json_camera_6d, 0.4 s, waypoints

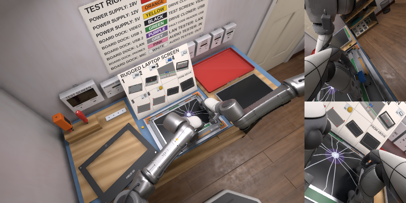R 301 66 981, 9 51 85, -44 -75 50, 34, tips 14 16 125, 17 86 126, 6 47 80, -11 43 72. L 216 161 905, 10 52 84, -87 45 -17, 7, tips 17 -35 123, 20 -67 124, 7 -49 68, -11 -46 61. Base. Camera 1726, -10 -52 -85
{"right": {"position": [0.301, 0.066, 0.981], "rotation": [-0.894, 0.421, -0.155, -0.439, -0.749, 0.497], "gripper": 0.034, "thumb": [0.014, 0.016, 0.125], "index": [0.017, 0.086, 0.126], "middle": [0.006, 0.047, 0.080], "ring": [-0.011, 0.043, 0.072]}, "left": {"position": [0.216, 0.161, 0.905], "rotation": [0.474, 0.721, -0.506, -0.874, 0.453, -0.174], "gripper": 0.007, "thumb": [0.017, -0.035, 0.123], "index": [0.020, -0.067, 0.124], "middle": [0.007, -0.049, 0.068], "ring": [-0.011, -0.046, 0.061]}, "base": [0.000, 0.000, 0.000]}

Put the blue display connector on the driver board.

{"right": {"position": [0.299, 0.050, 0.971], "rotation": [-0.883, 0.436, -0.175, -0.463, -0.747, 0.477], "gripper": 0.025, "thumb": [0.014, 0.024, 0.124], "index": [0.017, 0.078, 0.124], "middle": [0.006, 0.047, 0.077], "ring": [-0.011, 0.043, 0.069]}, "left": {"position": [0.178, 0.166, 0.906], "rotation": [0.474, 0.720, -0.507, -0.874, 0.453, -0.174], "gripper": 0.000, "thumb": [0.019, -0.047, 0.118], "index": [0.021, -0.055, 0.118], "middle": [0.007, -0.049, 0.068], "ring": [-0.011, -0.047, 0.061]}, "base": [0.000, 0.000, 0.000]}
